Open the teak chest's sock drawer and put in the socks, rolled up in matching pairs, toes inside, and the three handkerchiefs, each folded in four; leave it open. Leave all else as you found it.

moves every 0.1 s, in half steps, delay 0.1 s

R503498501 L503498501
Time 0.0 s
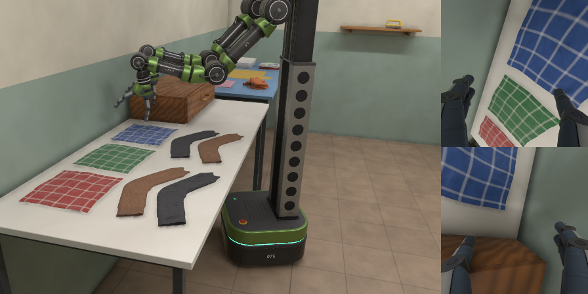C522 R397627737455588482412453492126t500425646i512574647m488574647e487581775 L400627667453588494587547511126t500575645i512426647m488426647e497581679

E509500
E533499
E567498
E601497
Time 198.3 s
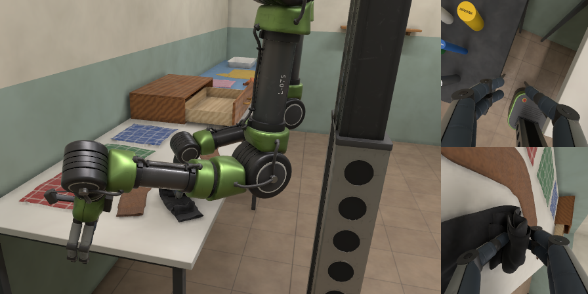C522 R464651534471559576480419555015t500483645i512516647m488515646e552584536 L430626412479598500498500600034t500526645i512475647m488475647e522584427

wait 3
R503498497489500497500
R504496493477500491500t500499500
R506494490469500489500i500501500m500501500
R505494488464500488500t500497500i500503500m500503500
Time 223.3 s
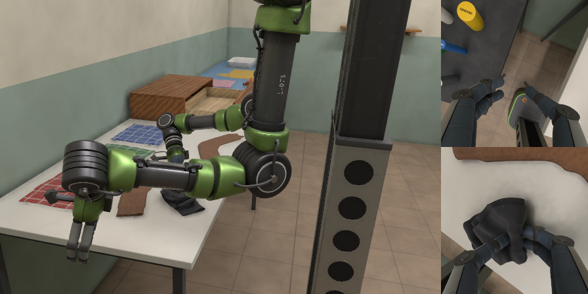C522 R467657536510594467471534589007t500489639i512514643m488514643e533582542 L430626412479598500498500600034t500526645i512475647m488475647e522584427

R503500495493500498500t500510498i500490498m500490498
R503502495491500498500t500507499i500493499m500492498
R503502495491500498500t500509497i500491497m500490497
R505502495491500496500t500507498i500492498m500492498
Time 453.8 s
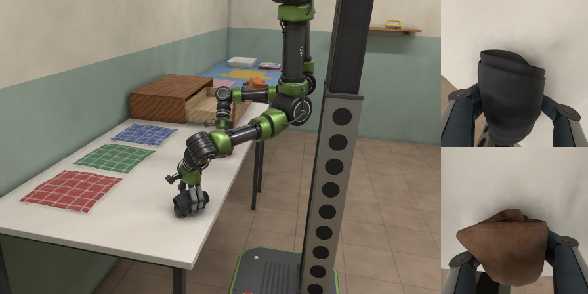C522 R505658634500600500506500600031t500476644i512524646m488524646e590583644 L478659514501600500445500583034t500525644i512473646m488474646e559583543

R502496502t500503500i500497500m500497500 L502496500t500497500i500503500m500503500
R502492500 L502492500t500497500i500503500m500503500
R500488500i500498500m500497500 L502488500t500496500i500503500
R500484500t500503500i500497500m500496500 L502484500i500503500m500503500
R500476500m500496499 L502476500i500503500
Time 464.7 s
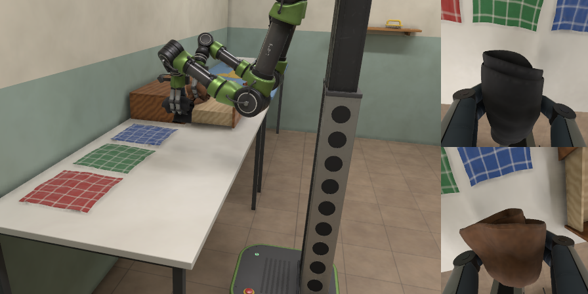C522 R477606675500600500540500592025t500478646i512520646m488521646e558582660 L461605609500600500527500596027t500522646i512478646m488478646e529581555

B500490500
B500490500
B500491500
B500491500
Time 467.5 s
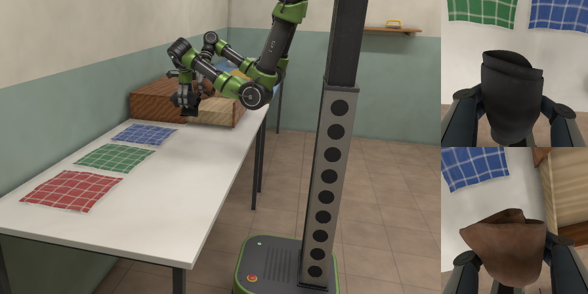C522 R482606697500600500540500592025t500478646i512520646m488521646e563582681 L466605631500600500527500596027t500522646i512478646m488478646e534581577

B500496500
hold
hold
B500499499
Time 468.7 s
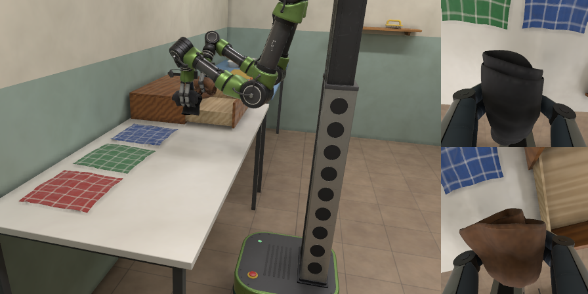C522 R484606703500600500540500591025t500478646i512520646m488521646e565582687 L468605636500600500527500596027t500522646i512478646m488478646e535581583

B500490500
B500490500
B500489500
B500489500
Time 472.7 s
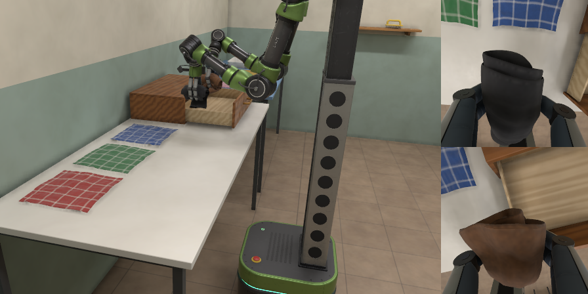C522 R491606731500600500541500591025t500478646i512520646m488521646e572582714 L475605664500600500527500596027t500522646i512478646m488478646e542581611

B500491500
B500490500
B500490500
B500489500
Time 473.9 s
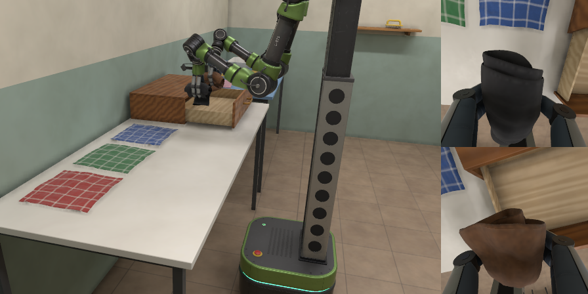C522 R494606743500600500541500591025t500478646i512520646m488521646e574582726 L477605676500600500527500596027t500522646i512478646m488478646e544581622

B500496500
hold
hold
B500499500
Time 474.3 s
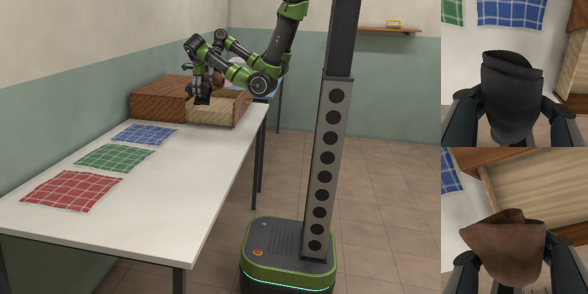C522 R494606744500600500541500591025t500478646i512520646m488521646e575582728 L478605678500600500528500596027t500522646i512478646m488478646e545581624

B500497500
B500495500
B500494500
B500493500
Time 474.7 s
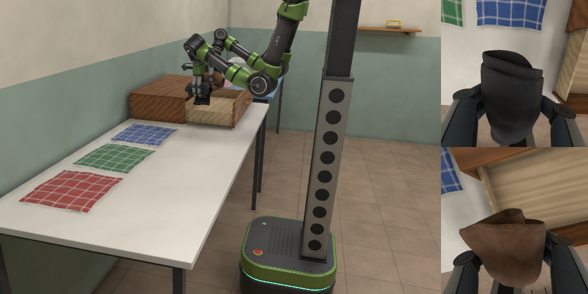C522 R494606745500600500541500591025t500478646i512520646m488521646e575582729 L478605678500600500528500596027t500522646i512478646m488478646e545581625

B500492500
B500491499
B500490499
B499490500
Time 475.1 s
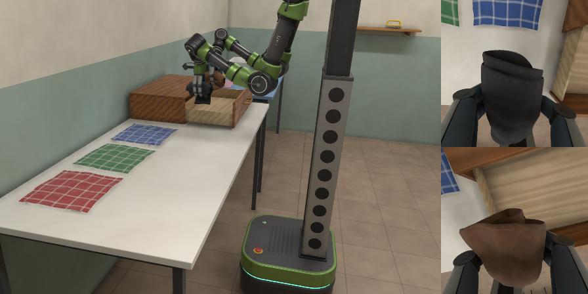C522 R495606748500600500541500591025t500478646i512520646m488521646e576582732 L479605682500600500528500596027t500522646i512478646m488478646e546581628

B499490500
B500489500
B500489500
B500490500
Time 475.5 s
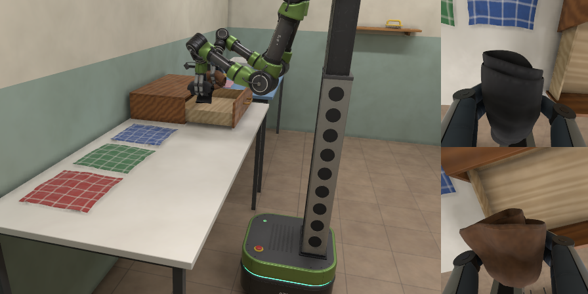C522 R496606753500600500541500591025t500478646i512520646m488521646e577582736 L480605686500600500528500596027t500522646i512478646m488478646e547581632

B500491500
B500491500
B500492500
B500493500
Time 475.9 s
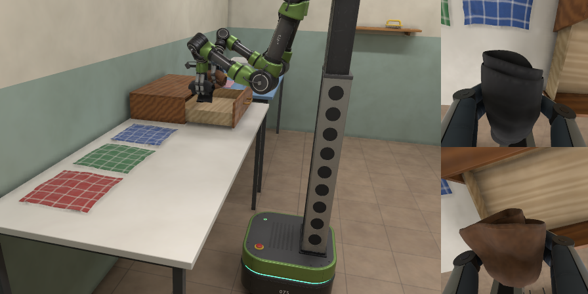C522 R497606757500600500541500591025t500478646i512520646m488521646e578582740 L481605690500600500528500596027t500522646i512478646m488478646e548581636

B500495500
B500496500
hold
hold
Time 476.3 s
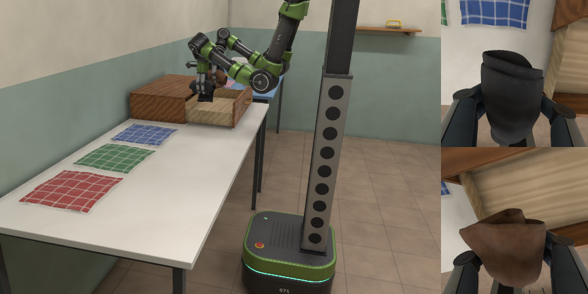C522 R498606759500600500541500591025t500478646i512520646m488521646e579582742 L481605693500600500528500596027t500522646i512478646m488478646e548581638

B500499500
B500498500
B500496500
B500494500
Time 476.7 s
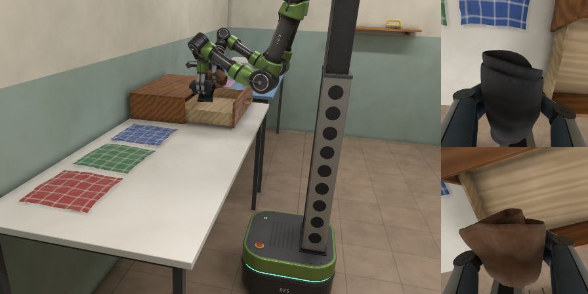C522 R498606759500600500541500591025t500478646i512520646m488521646e579582743 L481605693500600500528500596027t500522646i512478646m488478646e549581639

B500493499
B500492499
B500491500
B500490500
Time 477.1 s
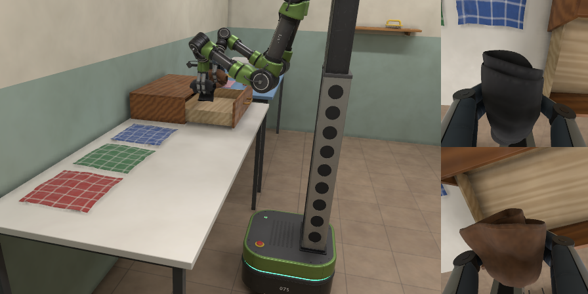C522 R499606762500600500541500591025t500478646i512520646m488521646e579582745 L482605696500600500528500596027t500522646i512478646m488478646e549581642

B500490500
B500490500
B500489500
B500489500
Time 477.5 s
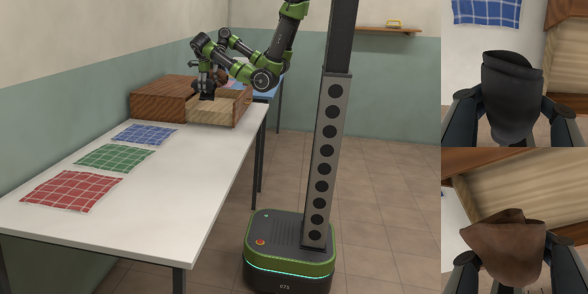C522 R500606766500600500541500591025t500478646i512520646m488521646e580582750 L483605700500600500528500596027t500522646i512478646m488478646e550581646

B499490500
B499491500
B500491500
B500492500
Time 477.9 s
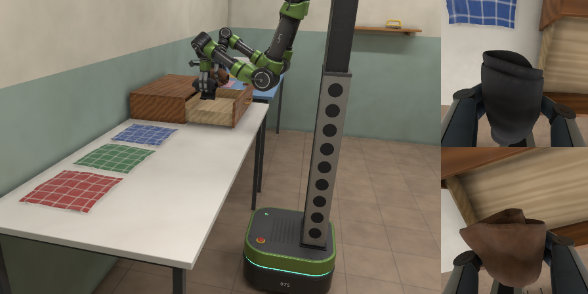C522 R501606771500600500541500591025t500478646i512520646m488521646e582582754 L484605704500600500528500596027t500522646i512478646m488478646e551581650

B500493500
B500494499
B500496500
B500498500
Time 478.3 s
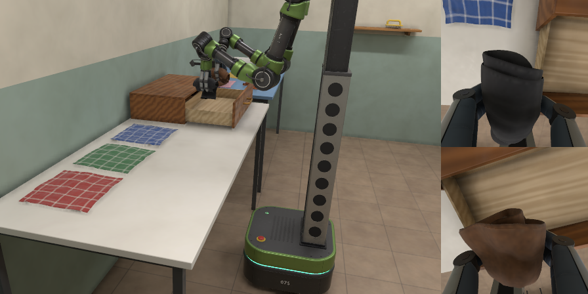C522 R502606774500600500541500591025t500478646i512520646m488521646e582582757 L485605707500600500528500596027t500522646i512478646m488478646e552581653

hold
B500499500
B500498500
B500496500
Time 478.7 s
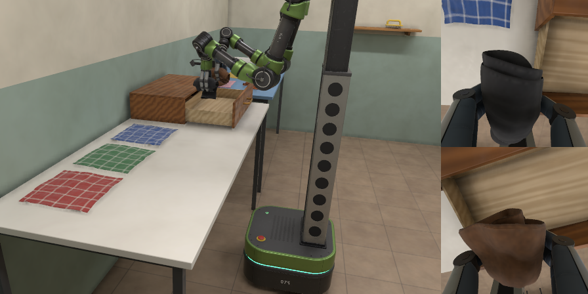C522 R502606774500600500541500591025t500478646i512520646m488521646e582582757 L485605708500600500528500596027t500522646i512478646m488478646e552581654

B500494500
B500493500
B500492500
B500491499
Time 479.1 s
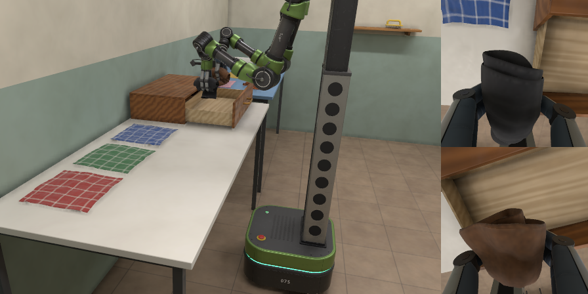C522 R502606776500600500541500591025t500478646i512520646m488521646e583582759 L486605710500600500528500596027t500522646i512478646m488478646e553581656

B500490500
B500490500
B500490500
B500490499
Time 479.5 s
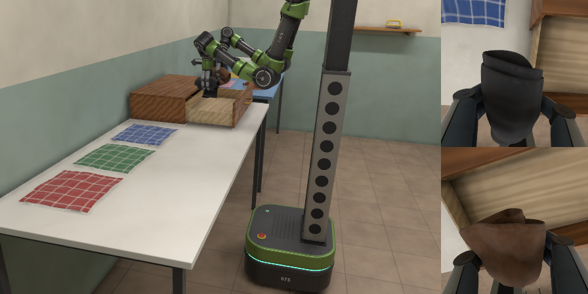C522 R503606780500600500541500591025t500478646i512520646m488521646e584582763 L487605714500600500528500596027t500522646i512478646m488478646e554581660

B500490500
B500490500
B500490500
B500491500
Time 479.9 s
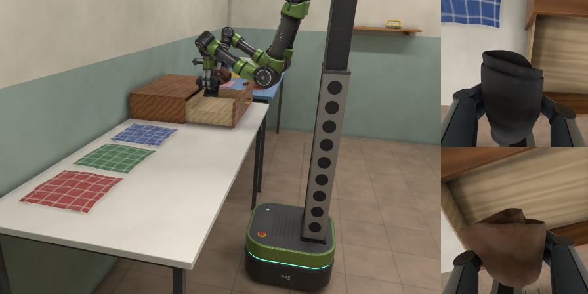C522 R504606784500600500541500591025t500478646i512520646m488521646e585582767 L488605718500600500528500596027t500522646i512478646m488478646e555581664

B500492500
B500493500
B500495500
B500497500
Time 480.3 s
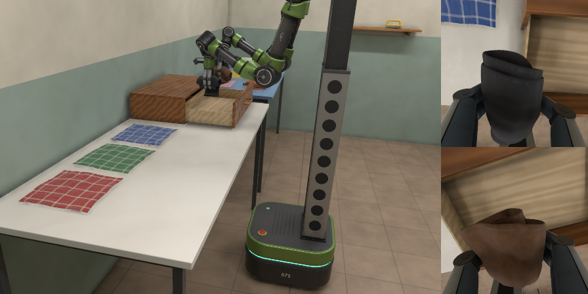C522 R505606788500600500541500591025t500478646i512520646m488521646e586582771 L488605722500600500528500596027t500522646i512478646m488478646e555581667

B500498500
hold
B500499500
B500498500
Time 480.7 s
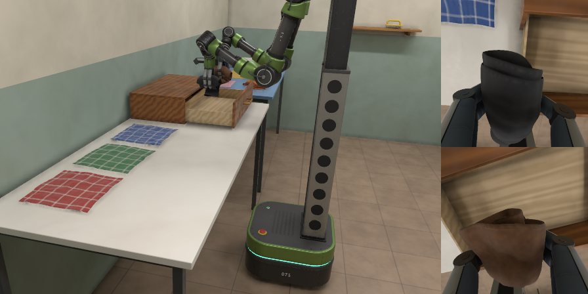C522 R505606789500600500541500591025t500478646i512520646m488521646e586582772 L489605722500600500528500596027t500522646i512478646m488478646e556581668

B500496500
B500494500
B499493499
B499492499
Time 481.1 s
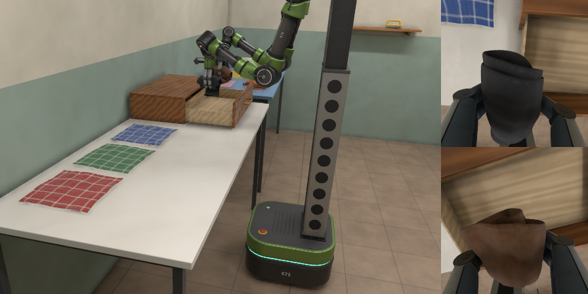C522 R506606790500600500541500591025t500478646i512520646m488521646e586582773 L489605724500600500528500596027t500522646i512478646m488478646e556581670

B500491500
B500490500
B500488500
B500487500
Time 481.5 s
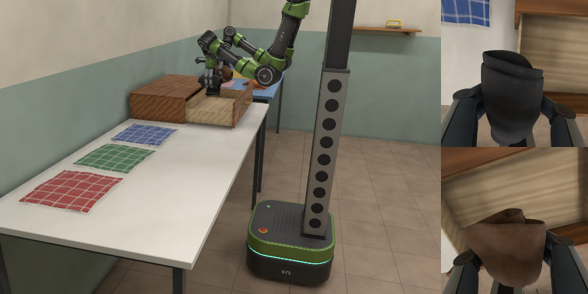C522 R507606794500600500541500591025t500478646i512520646m488521646e588582777 L490605727500600500528500596027t500522646i512478646m488478646e557581673

B500486500
B500486500
B500485500
B500484500
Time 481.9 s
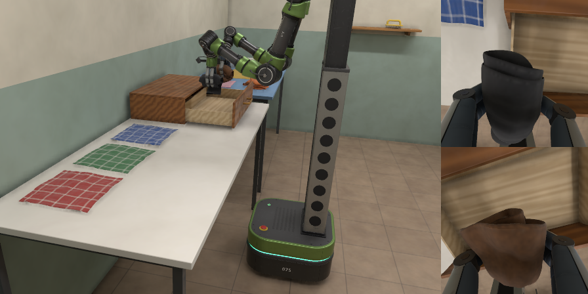C522 R508606799500600500541500591025t500478646i512520646m488521646e589582782 L491605733500600500528500596027t500522646i512478646m488478646e558581679

B500483499
B500483499
B500483500
B499482500
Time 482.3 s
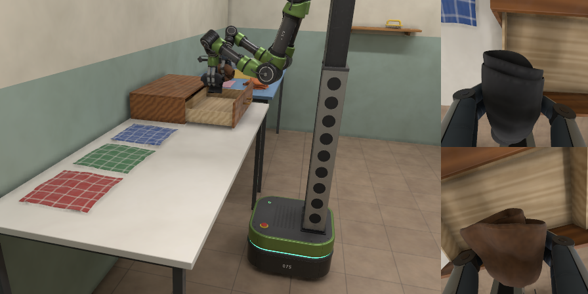C522 R510606806500600500542500591025t500478646i512520646m488521646e591582789 L493605740500600500528500596027t500522646i512478646m488478646e560581686

B499482500
B500482499
B500482500
B500482500
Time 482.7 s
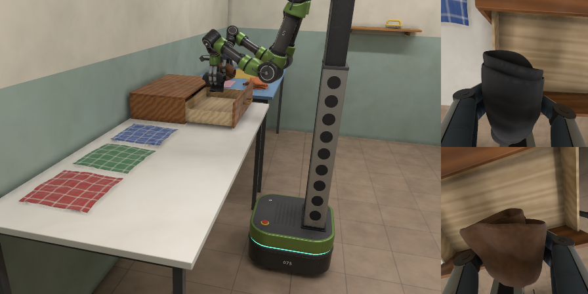C522 R512606814500600500542500591025t500478646i512520646m488521646e593582796 L495605747500600500528500596027t500522646i512478646m488478646e562581693

B500483500
B500483499
B500483499
B500484500
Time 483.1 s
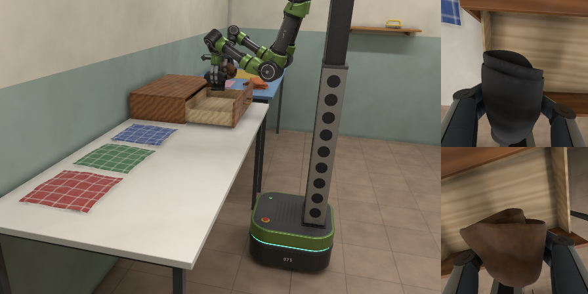C522 R514606821500600500542500591025t500478646i512520646m488521646e594582804 L497605755500600500528500596027t500522646i512478646m488478646e563581700

B500485500
B499486500
B500487500
B500488500
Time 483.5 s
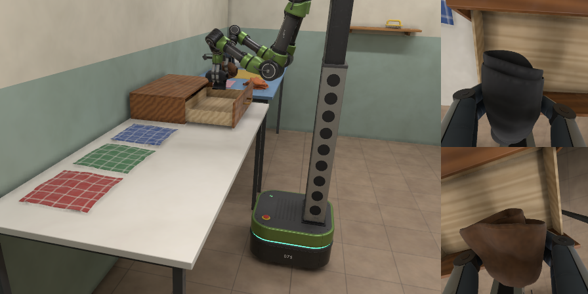C522 R516606827500600500542500591025t500478646i512520646m488521646e596582810 L498605761500600500529500596027t500522646i512478646m488478646e565581706

B500489500
B500490500
B500491500
B500492499
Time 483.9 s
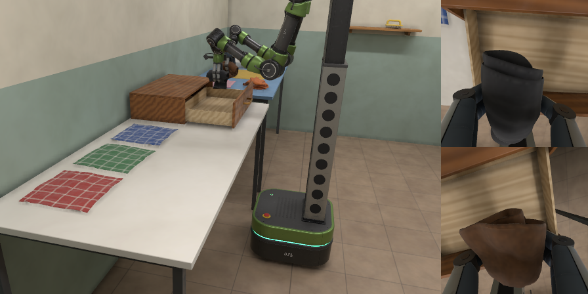C522 R517606832500600500542500591025t500478646i512520646m488521646e597582814 L500605766500600500528500596027t500522646i512478646m488478646e566581711

B500494499
B500496500
B500497500
hold
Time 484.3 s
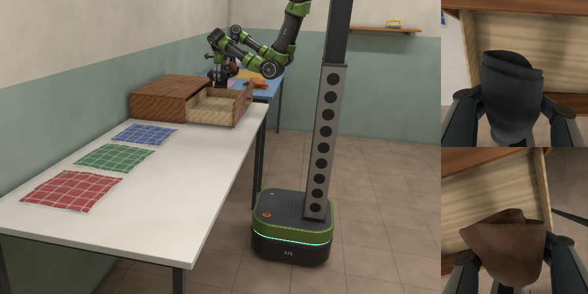C522 R518606835500600500542500591025t500478646i512520646m488521646e598582817 L500605768500600500529500596027t500522646i512478646m488478646e567581714

hold
hold
hold
hold
R502512500500498500500 L503504503
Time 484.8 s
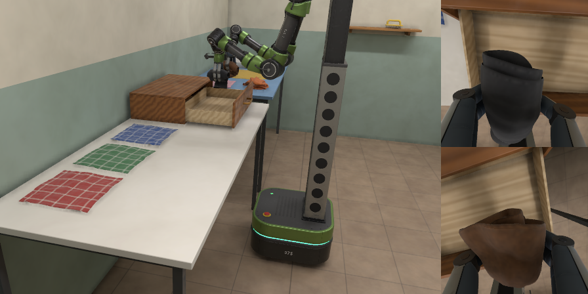C522 R518606835500600500542500591025t500478646i512520646m488521646e598582818 L500605769500600500529500596027t500522646i512478646m488478646e567581714

R500526500500496500500 L504508509
R498548500500494500500 L504516516
R496564501500492500500 L505522521
R495582503500490502500 L505528528
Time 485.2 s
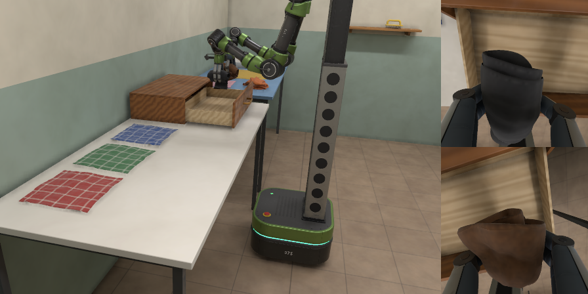C522 R517611835500600500540500592025t500478646i512520646m488521646e599582817 L501607770500600500529500596027t500522646i512478646m488478646e567581714

R495592503500488502500 L505532530
R495598505500488502500 L506534532500502500500
R496598507500488500500 L506534532
R495596514500490500500 L506534533500502502500
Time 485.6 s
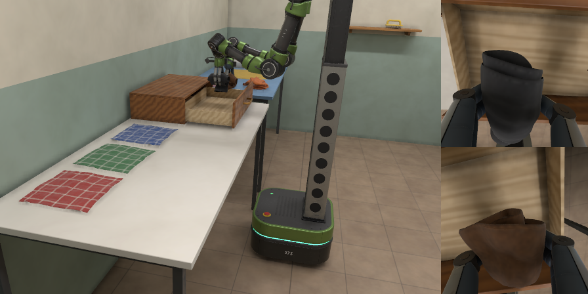C522 R516627836500600500534500594025t500478646i512520646m488521646e600582817 L501613776501600500529500596027t500522646i512478646m488478646e567580715

R497594519500490500500 L506534533
R499588523500492502500 L506532532
R502580524500492502500 L507528527
R503564520 L505522521
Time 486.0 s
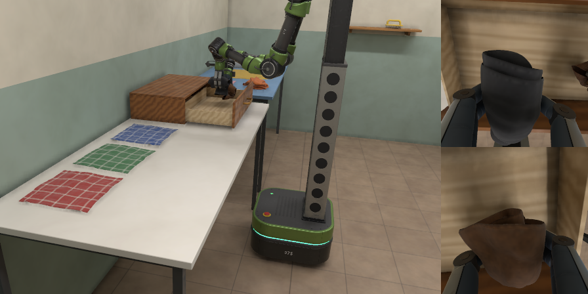C522 R515643839500600500528500596025t500478646i512520646m488521646e598582818 L502618781500600500530500595027t500522646i512478646m488478646e567580717

R504548516 L506516515
R504528507 L504510509
hold
R502502500
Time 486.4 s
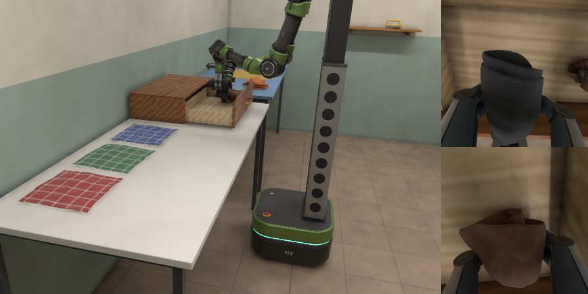C522 R516651842500600500526500596025t500478646i512520646m488521646e596581820 L502621784500600500530500596027t500522646i512478646m488478646e567580718

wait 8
R502500500
R502502500
R502506500
R502506500
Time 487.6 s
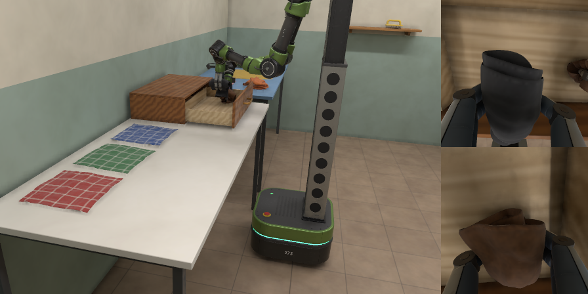C522 R516651842500600500527500596025t500478646i512520646m488521646e596581820 L503621784500600500530500595027t500522646i512478646m488478646e567580718

R502508500
R502508500
R501508498
R501508498
